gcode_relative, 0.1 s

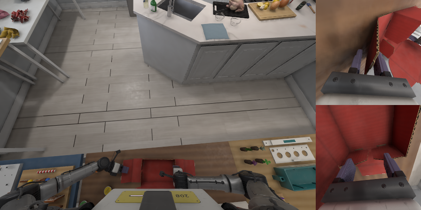R 39 -122 86, 0 0 -100, 100 -2 0, 74. L 55 235 39, -29 -73 -62, -1 -64 77, 32. Base. Head 0 69. Camera 216 0 923, 36 0 -93, 0 -100 0

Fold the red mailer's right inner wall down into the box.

T1 G91 G1 X0.0 Y0.0 Z0.0 A0.0 B0.0 C0.0 S74.0
T2 G91 G1 X0.0 Y0.0 Z0.0 A0.0 B0.0 C0.0 S0.0
